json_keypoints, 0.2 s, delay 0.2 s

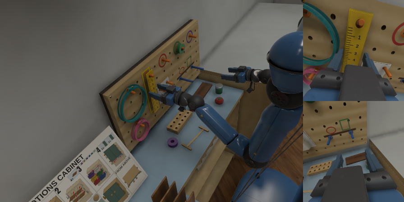R 432 -258 228, 96 -13 -24, -14 -99 0, 69. L 642 137 328, 100 -2 0, -2 -100 0, 61. Base. Camera 37 819 1016, 53 -56 -64, -80 -57 -17
{"right": {"points": [316.9, -242.1, 256.7, 438.5, -214.4, 228.2, 426.1, -302.2, 227.9]}, "left": {"points": [522.3, 139.0, 327.9, 641.7, 96.5, 327.9, 643.0, 177.5, 327.8]}, "base": [0.0, 0.0, 0.000]}

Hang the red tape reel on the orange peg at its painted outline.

{"right": {"points": [316.4, -242.0, 256.9, 438.0, -214.3, 228.5, 425.6, -302.1, 228.2]}, "left": {"points": [467.4, 123.7, 314.8, 584.0, 71.8, 302.8, 589.6, 161.6, 306.9]}, "base": [-0.1, 0.0, 0.000]}
